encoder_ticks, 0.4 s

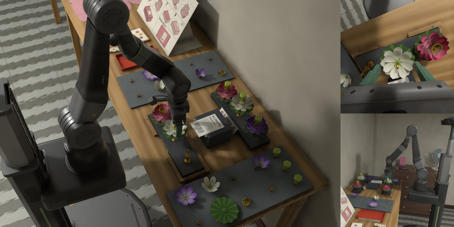R joints -9 27 114 0 39 18, 405 -9 919, 0 0 -100, 16 99 0, 87. Torso joints 466. Base. Camera 65 -868 2060, 23 61 -76, 94 -34 0
1941,2352,3344,2049,2495,2255,87,466,0,0,2048

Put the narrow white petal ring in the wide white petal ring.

1941,2344,3342,2050,2505,2255,87,466,0,0,2048
